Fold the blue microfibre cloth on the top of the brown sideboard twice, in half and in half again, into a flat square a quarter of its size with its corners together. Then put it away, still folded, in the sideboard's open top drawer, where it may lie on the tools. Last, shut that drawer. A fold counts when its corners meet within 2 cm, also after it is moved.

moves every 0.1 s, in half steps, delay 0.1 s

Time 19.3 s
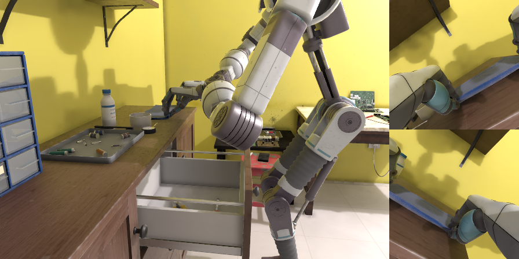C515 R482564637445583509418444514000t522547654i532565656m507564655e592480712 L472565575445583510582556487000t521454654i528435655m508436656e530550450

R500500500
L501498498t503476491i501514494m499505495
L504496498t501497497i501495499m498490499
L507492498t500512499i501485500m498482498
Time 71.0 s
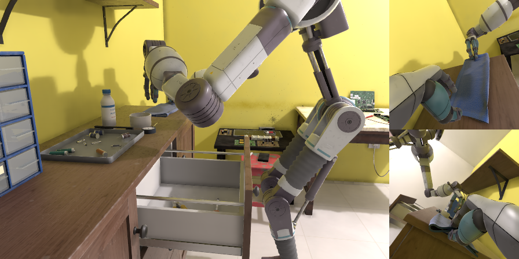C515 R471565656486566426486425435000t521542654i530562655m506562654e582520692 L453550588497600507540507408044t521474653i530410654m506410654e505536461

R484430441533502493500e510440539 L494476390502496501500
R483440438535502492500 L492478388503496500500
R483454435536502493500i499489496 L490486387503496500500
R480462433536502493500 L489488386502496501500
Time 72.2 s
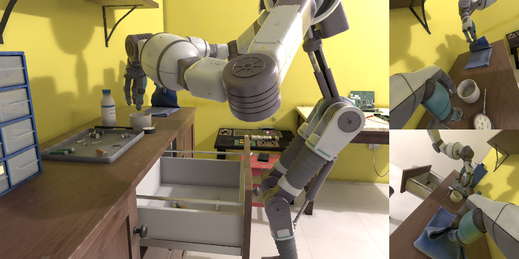C515 R460545619500600495477495403000t521541655i530562655m506562654e562500698 L445546520492599514549516414044t521474653i530410654m506410654e533517405

R478526428535502492500 L494504469500498500500
R480528433535502492500
R482534437535500492500 L500500500
R483538438532500492500
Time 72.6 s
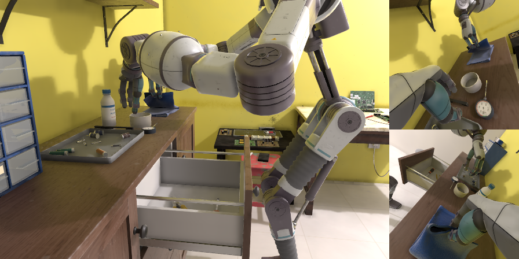C515 R456550606506598521476521405000t521541655i530562655m506562653e543502687 L444547512491599515550517415044t521474653i530410654m506410654e537513400

R484544441529500493500
R486544448525502494500
R489542456522500495500
R492534465518500497500
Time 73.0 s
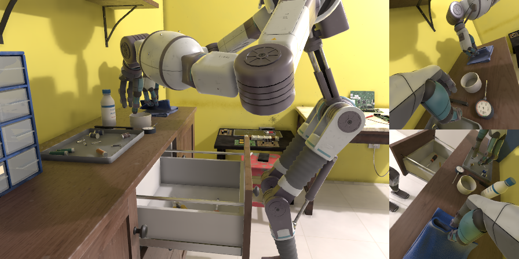C515 R452558595512591541477542412000t521541655i530562655m506561653e528505674 L444547512491599515550517415044t521474653i530410654m506410654e537513400

R493520479 L500500500
hold
hold
R502500501500500500500
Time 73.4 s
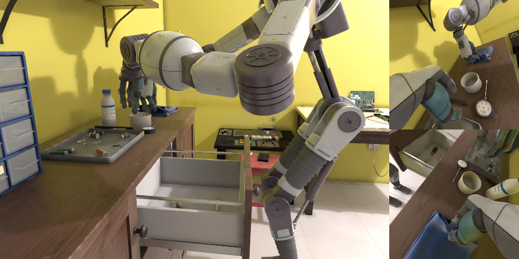C515 R451563590513587548478550416000t521541655i530562655m506561653e523506668 L443547512491599515550517415044t521474653i530410654m506410654e537513400

hold
hold
hold
R501500498500496500500
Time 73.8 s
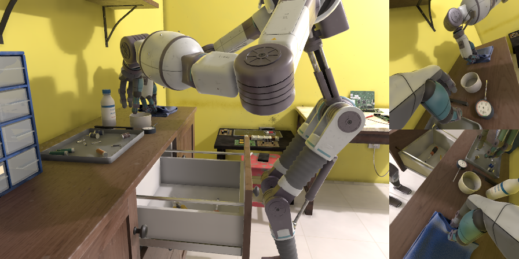C515 R451563590513587548478550416000t521541655i530562655m506561653e523506668 L444547512491599515550517415044t521474653i530410654m506410654e537513400

R501500496500492500500e494492501
R499500494500490500500
R498500493500490500500
R499500494500490500500
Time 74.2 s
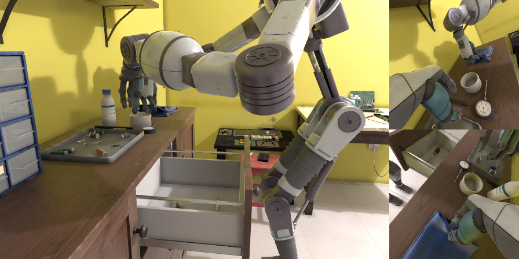C515 R451563590511587549481550415000t521541655i530562655m506561653e522505668 L444547512491599515550517415044t521474653i530410654m506410654e537513400

R499500494500490500500
R499500494500490500500
R499500494500492500500
R500500497500494500500
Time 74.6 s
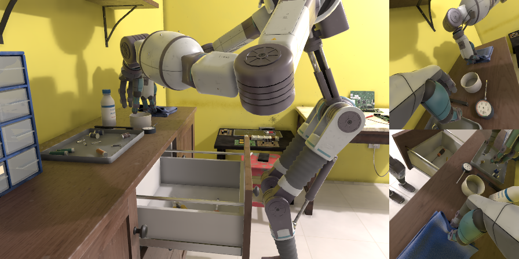C515 R451563589508587549487550414000t521541655i530562655m506561653e521505667 L444547512491599515550517415044t521474653i530410654m506410654e537513400

hold
hold
hold
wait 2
R507500498
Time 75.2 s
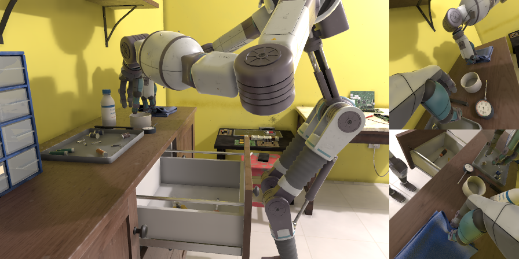C515 R451563588506587549490550414000t521541655i530562655m506561653e521505666 L444547512491599515550517415044t521474653i530410654m506410654e537513400

R512498497
R510498498
hold
hold
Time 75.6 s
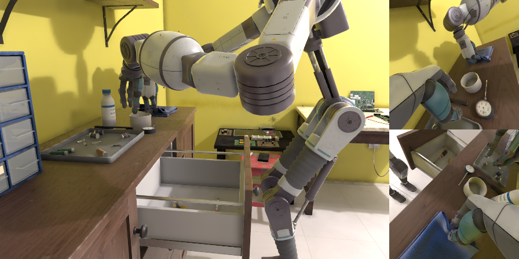C515 R452563588506587549490550414000t521541655i530562655m506561653e522505667 L444547512491599515550517415044t521474653i530410654m506410654e537513400

hold
R502498501
R502494501t501511497i500500499m499507501
R499488494t500491499i500521502m499522502
R497480485t500478499i500532501m500534501
R497472475t500475499i500530499
